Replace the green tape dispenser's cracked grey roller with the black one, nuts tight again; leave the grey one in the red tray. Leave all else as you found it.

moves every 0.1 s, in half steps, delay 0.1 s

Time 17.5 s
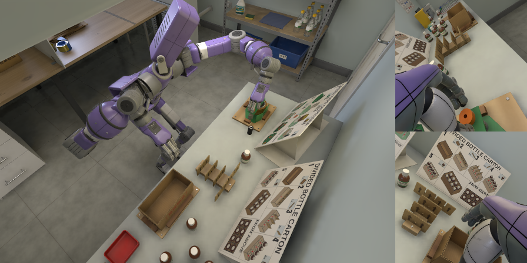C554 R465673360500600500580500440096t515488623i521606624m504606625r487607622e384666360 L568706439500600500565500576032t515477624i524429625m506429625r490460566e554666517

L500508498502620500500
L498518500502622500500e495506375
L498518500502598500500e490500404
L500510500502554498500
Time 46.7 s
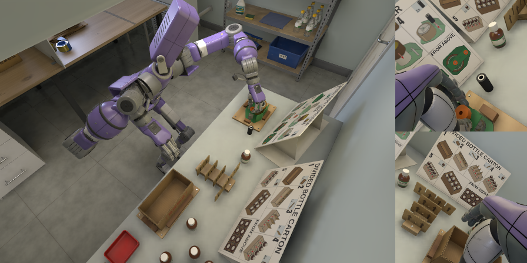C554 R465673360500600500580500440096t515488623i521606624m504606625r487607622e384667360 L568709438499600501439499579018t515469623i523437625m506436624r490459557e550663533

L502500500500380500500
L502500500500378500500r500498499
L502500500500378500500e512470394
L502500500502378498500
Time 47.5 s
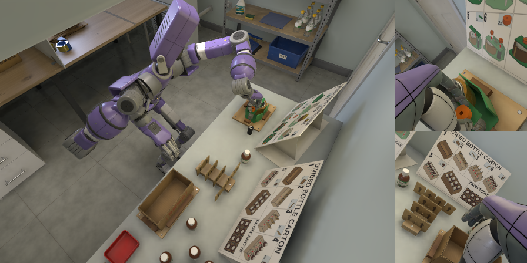C554 R465673360500600500580500440096t515488623i521606624m504606625r487607622e384666360 L568709438499600499431499427018t517470624i523437625m506437624r490456556e550650494

L502500502500386498500e471472427
L500500500500402498500
L500500500500412500500e484498456
L502500500500438502500e482486468
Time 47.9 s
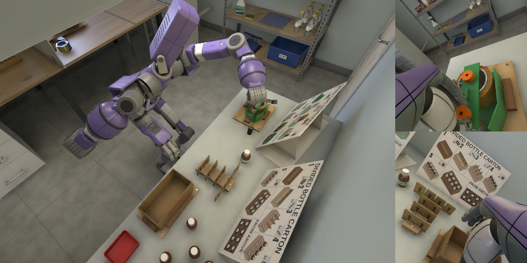C554 R465673360500600500580500440096t515488623i521606624m504606625r487607622e384666360 L568709438501600499500499400018t515470624i523437625m506436624r490456556e546647481

L500494500500472500500
L500492500
L500490502
L500492500
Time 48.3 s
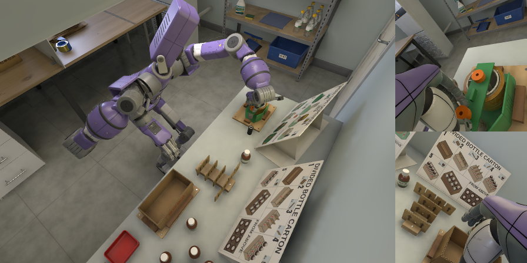C554 R465673360500600500580500440096t515488623i521606624m504606625r487607622e384666360 L568708438501600499512499401018t515470624i523437625m506436625r490456556e544645479

hold
hold
hold
L496478499500522500500
L489458496502546500500t501474490i499513496
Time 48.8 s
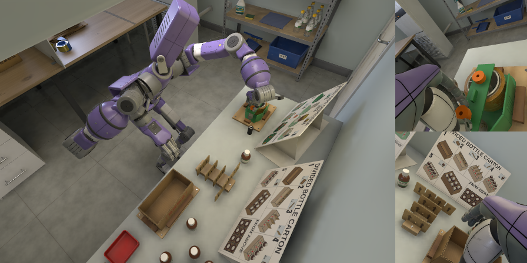C554 R465673360500600500580500440096t515488623i521606624m504606625r487607622e384666360 L568707438501600499510499401018t515470624i523437625m506436625r490456556e544643480

L467460492500576500500
L448476486500598500500
L438488484500612500500e488456542
L436496484502614500500e499476547
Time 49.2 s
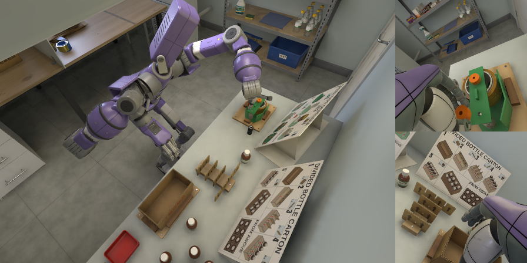C554 R465673360500600500580500440096t515488623i521606624m504606625r487607622e384666360 L561700436500600499453500412017t513469624i525438625m506435625r490456556e541634487

L436502484500612502500e513500551
L438506484500610502500t504476491m500512495e526524556
L440514484500610500500e534542555
L442526485500612500500e542566557
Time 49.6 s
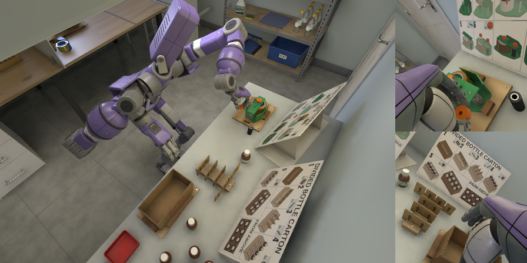C554 R465673360500600500580500440096t515488623i521606624m504606625r487607622e384666360 L547700433500600500403500474017t513469624i525438625m506435625r490456556e545638498

L455540489500610502500e539576564
L467556492500608502500e531574573
L482574497500578502500e522562557
L494588499500546502500e517562530
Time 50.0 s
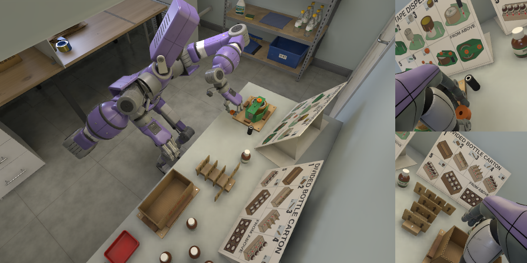C554 R465673360500600500580500440096t515488623i521606624m504606625r487607622e384666360 L539709430501600500413500549017t514469624i525438625m506435625r490456556e552652510

L500588500500520502500t505476491e514552511
L500576502e509542496
L500550502e505526493
L500530500
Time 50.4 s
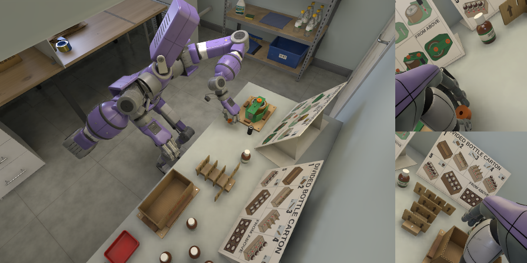C554 R465673360500600500580500440096t515488623i521606624m504606625r487607622e384666360 L538726430500600500421500561017t515469624i525438625m506436625r490456556e554661510

L502514500
hold
hold
L500500500
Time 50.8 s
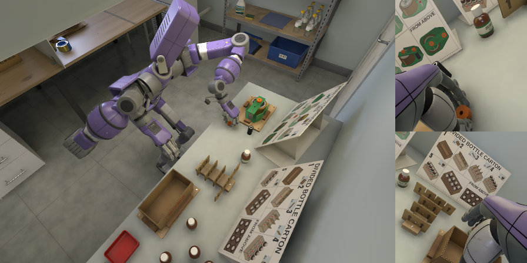C554 R465673360500600500580500440096t515488623i521606624m504606625r487607622e384666360 L538728430500600500421500561017t515469624i525437625m506436625r490456556e554662510

Lt502481494i498510497m500509497
L500502500t501494498i499503499m500503499
Lt500501500i500499500m500499500
L500502500t500501500i500499500m500499500
Lt500501500i500498500m500498500
Lt500502500i500498500m500498500
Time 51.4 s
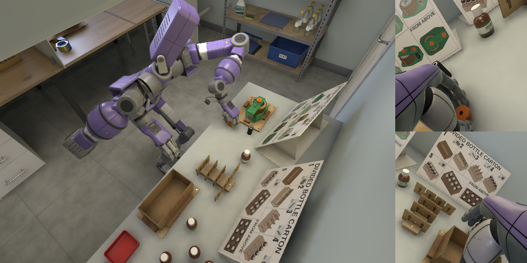C554 R465673360500600500580500440096t515488623i521606624m504606625r487607622e384666360 L538729430500600500420500561023t515472624i525435625m506433625r490456556e554662510

L500498500t500506500i500494500m500494500r500501502
L500480500t500508500i499493500m500493500r500502505
L500458500t500506500m500496500r500503506
L500428500r500502507
L504404501500502500500r500501505e486448522
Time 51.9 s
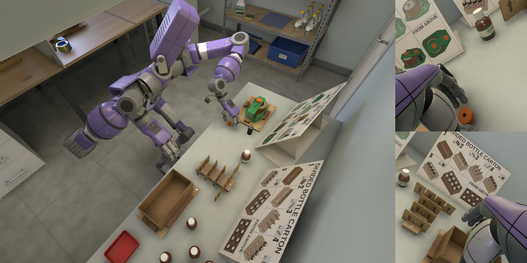C554 R465673360500600500580500440096t515488623i521606624m504606625r487607622e384666360 L538723430500600500420500561036t515479624i524428625m506427625r490459561e553658512

L519396510500514500500e486466550
L538404524500524500500r500500502e488496575
L565430541502530500500e486518593
L586452549500534500500e481528598
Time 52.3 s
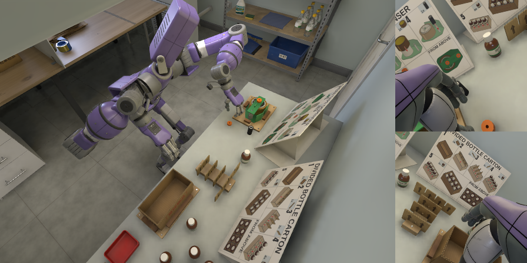C554 R465673360500600500580500440096t515488623i521606624m504606625r487607622e384666360 L544703434500600500428500569037t515480624i524428625m506427625r490460565e550655526

L595472555500534500500e478534592
L601480558500536500500e478532575
L599484558500534500500e482528554
L597486555500534498500e485518538
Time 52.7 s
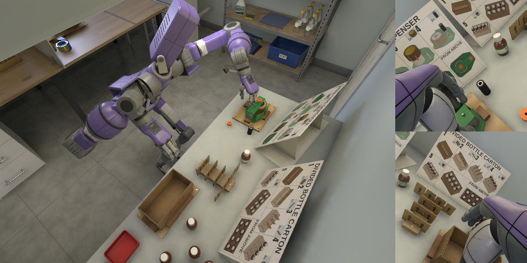C554 R465673360500600500580500440096t515488623i521606624m504606625r487607622e384666360 L563697445499600500447500585037t515480624i524428625m506427625r490460566e546662541

L584488549500530498500
L564490539500522498500
L538494524500514500500
hold
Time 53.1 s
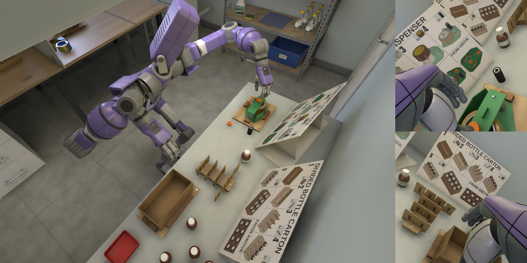C554 R465673360500600500580500440096t515488623i521606624m504606625r487607622e384666360 L579694455499600500464500593037t515480624i524428625m506427625r490460566e545664544

hold
hold
hold
hold
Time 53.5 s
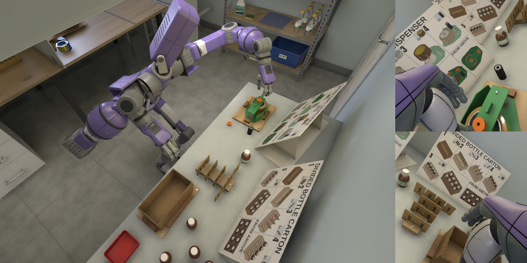C554 R465673360500600500580500440096t515488623i521606624m504606625r487607622e384666360 L580694455499600500465500594037t515480624i524428625m506427625r490460566e545664544

L500532498500500498500t500498500i500502500m500501500
L500560498t501489498i499506499m500505499r500500498
L500570500t500496500i500502500m500502500r500501500
L500558500t500501500i500499500m500499500r500500501
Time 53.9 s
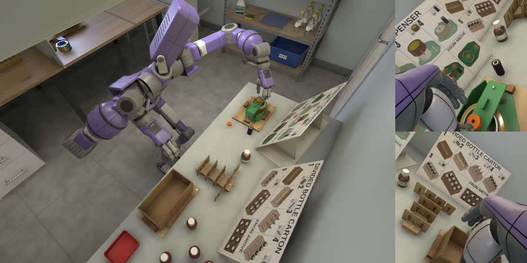C554 R465673360500600500580500440096t515488623i521606624m504606625r487607622e384666360 L580704455500600500465500594027t516473623i523432625m506431625r490460565e545667545

L498540500t499505501r500500501
L500526500i500498500
hold
hold
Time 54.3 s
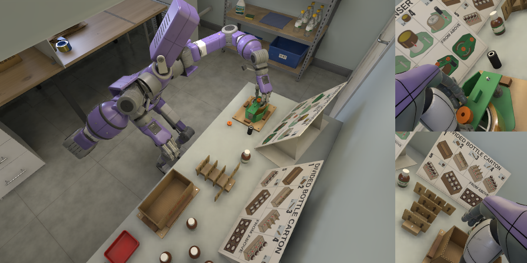C554 R465673360500600500580500440096t515488623i521606624m504606625r487607622e384666360 L580710454500600500465500594034t515478624i524429625m506428625r490460566e545669546

L500500500
hold
L500500500502498500500t500497500i500502500m500502500
L500500500502494500500t500495500i500508500m500508500
L500500500500492500500i500504500m500509500
Lt500496500i500505500m500504500
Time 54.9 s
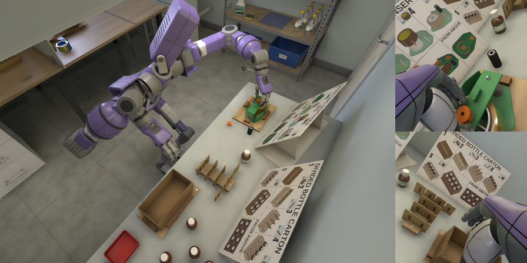C554 R465673360500600500580500440096t515488623i521606624m504606625r487607622e384666360 L580710454500600501463499593026t515474624i524433625m506433625r490460566e545669546

L500500500500496500500t500499500i500504500m500503500
L500500500500484500500t501492498i499504499m500503499r500500499
L500500500500466500500t502484496i499507498m500507497r500500497
L500500500500438500500t502480494i499508497m499509496e501490494
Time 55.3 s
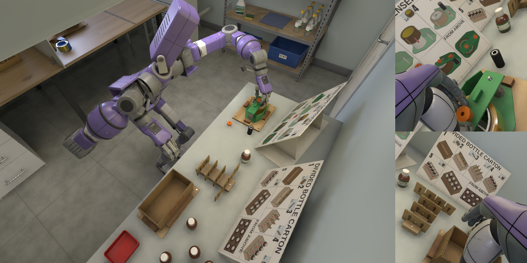C554 R465673360500600500580500440096t515488623i521606624m504606625r487607622e384666360 L580710455500600500454500589021t515472624i523436625m506436625r490460565e544668546

L500500500500414500500r500500497
L500500498500398500500t503479493i498511497m499511496r500500497
L500500498500392500500t504477492i498512496m500513495e525474442
L500498498500390500500t504474491i498513496m500513495r500500497
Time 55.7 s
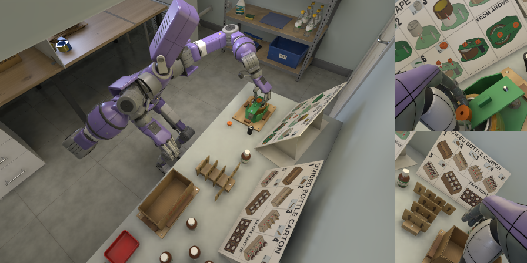C554 R465673360500600500580500440096t515488623i521606624m504606625r487607622e384666360 L580710455499600500411499545018t514471624i524437625m506437625r490460561e548665539

L500498498500392500500
L500500498502390500500r500499497e525474399
L500500500502390500500
L500500500502390500500e509464402
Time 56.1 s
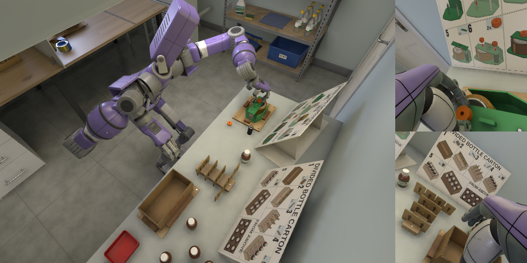C554 R465673360500600500580500440096t515488623i521606624m504606625r487607622e384666360 L580710454499600499405499470018t513471624i524438625m506437625r490459558e553660520

L500500500502390500500t506474490r500499498e498452404
L500500500502392500500e489446408
L502500500502392500500e487464418
L502500500500392500500e488478426
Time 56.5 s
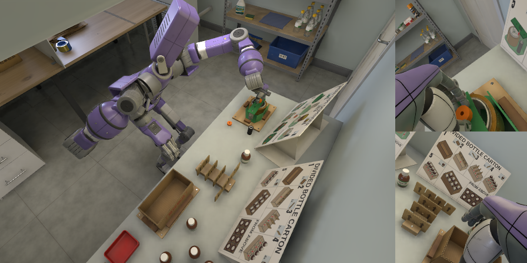C554 R465673360500600500580500440096t515488623i521606624m504606625r487607622e384666360 L580710454500600500453500412018t514470624i524438625m506437625r490458556e551651502

L502500500500396500500e491496439
L502498500500432500500
L502500500500470500500t505475491r500499500
hold
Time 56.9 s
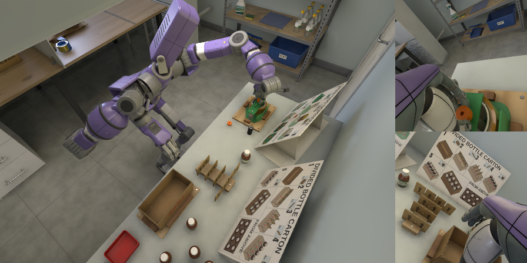C554 R465673360500600500580500440096t515488623i521606624m504606625r487607622e384666360 L580710454500600500511500401018t514470624i524438625m506437625r490458556e550651494

hold
L500500502500506502500t503486496i498506498m500507497
L500498502500512502500t500499500i500501500m500501500
L502490500500524500500t500501500i500499500m500499500r500501500
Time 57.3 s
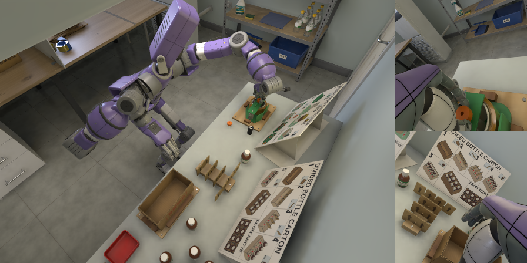C554 R465673360500600500580500440096t515488623i521606624m504606625r487607622e384666360 L580710454500600500509500400019t514471624i524437625m506437625r490457556e551651494

L502480500498538500500t500501500i500498500m500498500
L500482500498568500500t500501500i500498500m500498500e495472538
L498490500500598500500i500497500m500498500e493470556
L498496500500614500500t500504500i500495500m500495500r500501504e495478570
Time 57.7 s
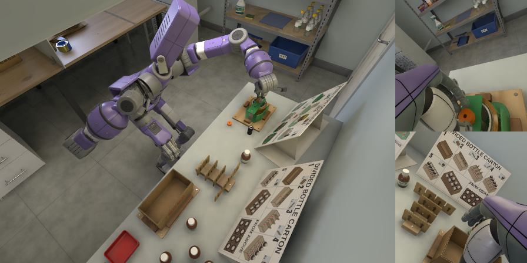C554 R465673360500600500580500440096t515488623i521606624m504606625r487607622e384666360 L580707454500600499471499404023t514473624i524435625m506435625r490458556e550646501

L498500500500616500500t501504500i500495500m500495500r500501505e502504588
L498500500500616500500t501503500r500500507e507536601
L498502500500618502500r500501506e507562611
L500500500500618502500i499499500e499572612
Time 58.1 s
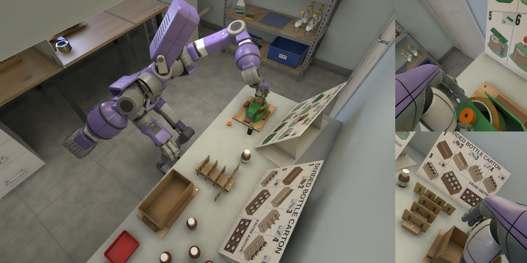C554 R465673360500600500580500440096t515488623i521606624m504606625r487607622e384666360 L580706454500600500409500458032t515477624i524430625m506430625r490459562e550651521

L502500502498616500500r500501503
L502502502498616500500
L500500502498614500500
L500500502500610502500
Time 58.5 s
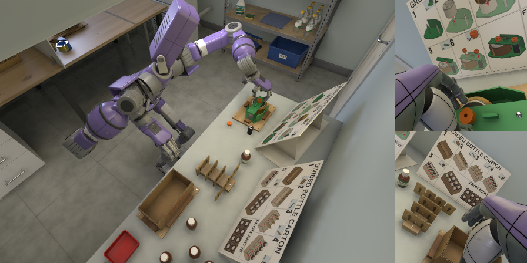C554 R465673360500600500580500440096t515488623i521606624m504606625r487607622e384666360 L580707454500600501409499540033t515477624i523429625m506429625r490460566e546662541

L502500502498604502500
L502500500498602502500
L502502500498600502500e503506494
L502500500500600502500
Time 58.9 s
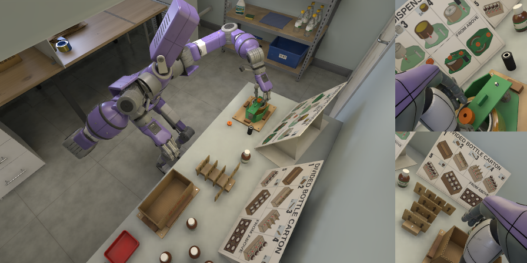C554 R465673360500600500580500440096t515488623i521606624m504606625r487607622e384666360 L580706455501600501461499592033t515477624i523429625m506429625r490460566e545666545

L502500500500604502500
L502502500500610502500
L502500498500614502500
L500500498500616502500
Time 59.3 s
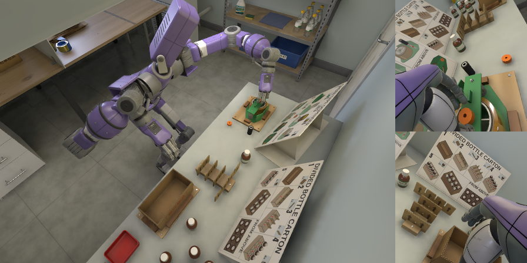C554 R465673360500600500580500440096t515488623i521606624m504606625r487607622e384666360 L580707455501600501535499594033t515477624i523429625m506429625r490460566e550667533

L498500498500620500500e531496380
L500502500502610500500
L500500500502592500500
L500502500502574500500e502494423
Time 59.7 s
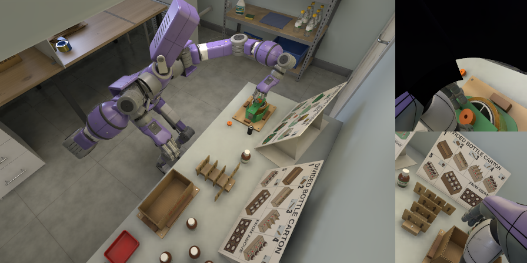C554 R465673360500600500580500440096t515488623i521606624m504606625r487607622e384666360 L580706455500600499592500538033t515477624i523429625m506429625r490460566e555667511

L500502500502566498500e498478435
Re502500500 L500506500502556498500e492464446
L500516500502542498500e495472462
L502520500502526498500e496488477
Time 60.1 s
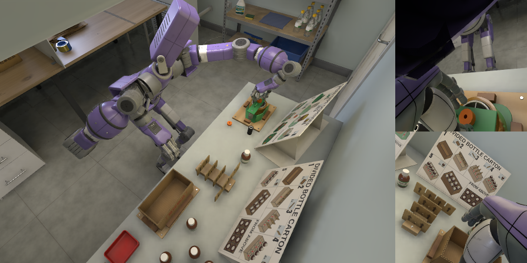C554 R465673360500600500580500440096t515488623i521606624m504606625r487607622e384666360 L580708455500600499600500495033t515477624i523429625m506429625r490460566e554662500

hold
L500502500
L498500500500500500500
L500500500
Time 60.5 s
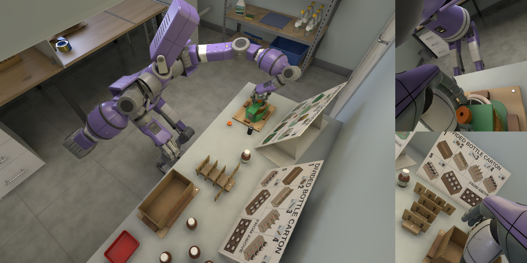C554 R465673360500600500580500440096t515488623i521606624m504606625r487607622e384666360 L580710455500600500599500487033t515477624i523429625m506429625r490460566e554662499

hold
hold
L500500500502496500500t500495500i500504500m500505500
L500500500502492500500
Lt500495500i500505500m500505500
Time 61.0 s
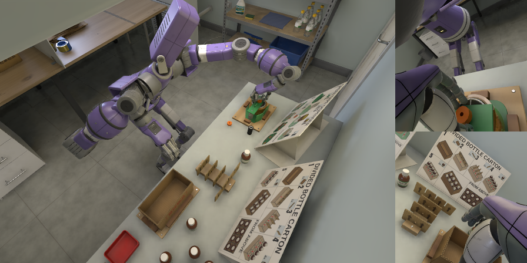C554 R465673360500600500580500440096t515488623i521606624m504606625r487607622e384666360 L580710455500600500599500489028t515475624i523431625m506432625r490460566e554662499

L500500500500496500500t500495500i500505500m500505500
L500500500500484500500t500500499i500505500
L500500500500464500500t500494498i500501499m500503498
Re500500500 L500500502500430500500t502483495i499505498m500507496r500500497e502498565
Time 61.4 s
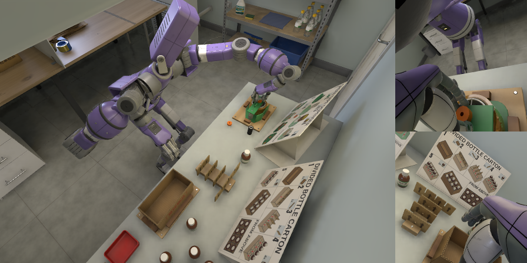C554 R465673360500600500580500440096t515488623i521606624m504606625r487607622e384666360 L580710455500600501600500498022t515473624i524436625m506436626r490460566e554662502

L500500502498398500500t503473491i499509496m500512494
L500498502498382500500t504473491i498511497m499512495r500500497e489494624
L500498502498380500500i498512497m499513495r500500497
L502500500500376500500t506475491r500500497
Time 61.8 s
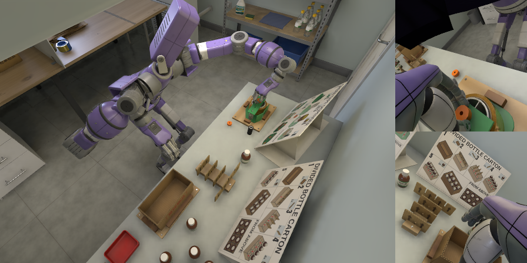C554 R465673360500600500580500440096t515488623i521606624m504606625r487607622e384666360 L580710455501600501576499564018t513469624i524436625m507435625r490460563e552661524

L500502500500382500500i498513495m499514494r500500497
L500500500498388500500m500514494r500500497
L500500500496398499500
L500500500498404500500i498512496r500499498
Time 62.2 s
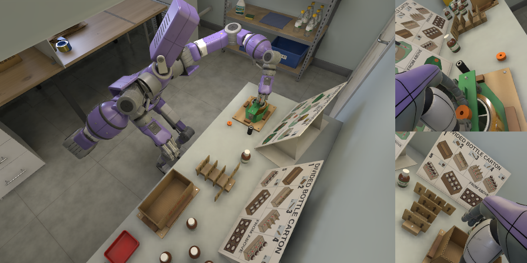C554 R465673360500600500580500440096t515488623i521606624m504606625r487607622e384666360 L580710455500600501504499600018t515469624i523436625m506436625r490460559e545662542

L500500500498406500500e486514530
L500500500500408500500e497524514
L500500500500402500500r500499499e509528494
L502500498500396500500
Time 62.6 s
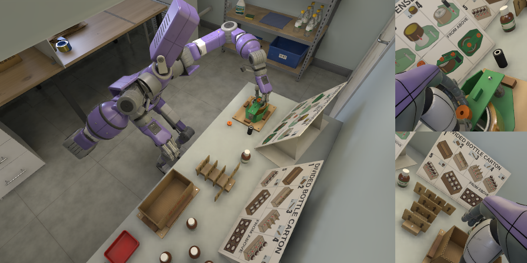C554 R465673360500600500580500440096t515488623i521606624m504606625r487607622e384666360 L580710455499600501441499581018t515469624i523436625m506436625r490459557e544666545

L502500498500390500500
L502500498500384498500r500499499
L502500498500380498500
L502500498500380500500e526464395
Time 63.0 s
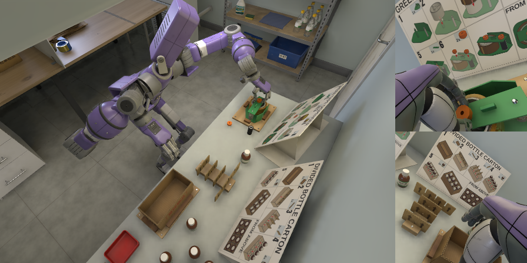C554 R465673360500600500580500440096t515488623i521606624m504606625r487607622e384667360 L580710454499600499401499514018t515470624i523436625m506437625r490458556e550663532

L502500498502378500500
L502502498504380501500e509458388
L502502500504378501500e498450394
L502500500502380500500e488448402
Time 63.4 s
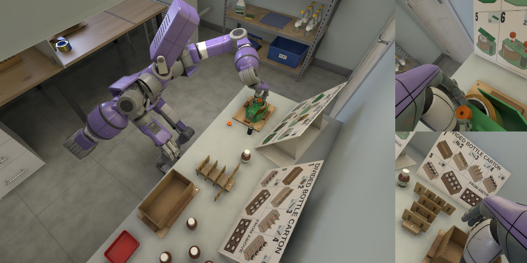C554 R465673360500600500580500440096t515488623i521606624m504606625r487607622e384666360 L580710454500600499426499433018t515470624i523437625m506437625r490457556e553654510

L502502502502380500500e485462410
L502500502502380500500e488486422
L502500500502410500500
L502500500500454502500
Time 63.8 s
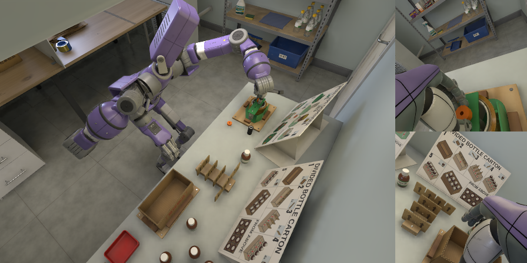C554 R465673359500600500580500439096t515488623i521606624m504606625r487607622e384666360 L580710454501600500500500400018t515470624i523437625m506437625r490457556e551651494

hold
L502500502500498500500
hold
Li499510497m499512495
